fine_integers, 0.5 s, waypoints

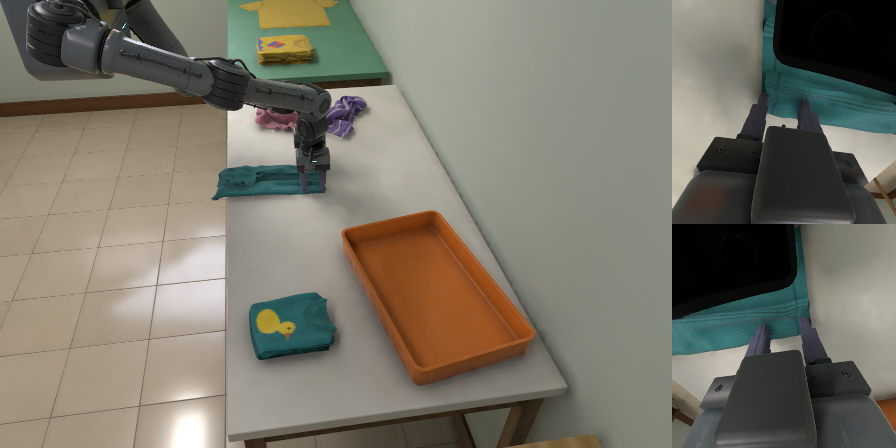R 555 -61 16, -1 5 -100, 100 1 -1, 44. L 555 55 16, 0 -5 -100, -100 -1 0, 44. Base. Camera 477 -1369 933, 9 77 -63, 99 -11 0
55491,-6115,1630,-21798,-22020,-500,4399,55455,5464,1618,22050,-21857,534,4373,0,0,0

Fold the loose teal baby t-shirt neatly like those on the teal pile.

55153,-6205,1372,-21702,-22119,-504,4103,55080,5506,1341,22053,-21866,564,4072,11,-9,1
